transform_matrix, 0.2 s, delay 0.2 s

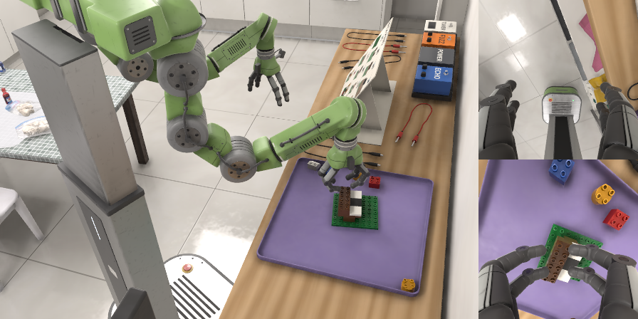R 401 -426 78, 0 -1 -100, 86 -51 0, 30, tips 18 -24 131, 18 22 130, -18 22 130, -18 -22 130. L 580 51 108, 0 0 -100, 0 -100 0, 126, tips 18 74 147, 18 -74 147, -18 -74 147, -18 74 147. Base. Camera -465 -1054 1068, 48 60 -64, 73 -67 -9
right matrix: 0.512 0.859 -0.001 0.401 0.859 -0.512 -0.008 -0.426 -0.008 0.004 -1.000 0.078; gripper: 0.030; thumb: 0.018 -0.024 0.131; index: 0.018 0.022 0.130; middle: -0.018 0.022 0.130; ring: -0.018 -0.022 0.130
left matrix: 1.000 0.000 -0.001 0.580 0.000 -1.000 0.001 0.051 -0.001 -0.001 -1.000 0.108; gripper: 0.126; thumb: 0.018 0.074 0.147; index: 0.018 -0.074 0.147; middle: -0.018 -0.074 0.147; ring: -0.018 0.074 0.147
base: 0.000 0.000 0.000

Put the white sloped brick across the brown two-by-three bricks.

right matrix: -0.147 0.989 0.002 0.460 0.989 0.147 -0.002 -0.360 -0.002 0.002 -1.000 0.076; gripper: 0.036; thumb: 0.018 -0.026 0.130; index: 0.018 0.026 0.130; middle: -0.018 0.026 0.130; ring: -0.018 -0.026 0.130
left matrix: 1.000 0.000 -0.001 0.580 0.000 -1.000 0.000 0.051 -0.001 0.000 -1.000 0.107
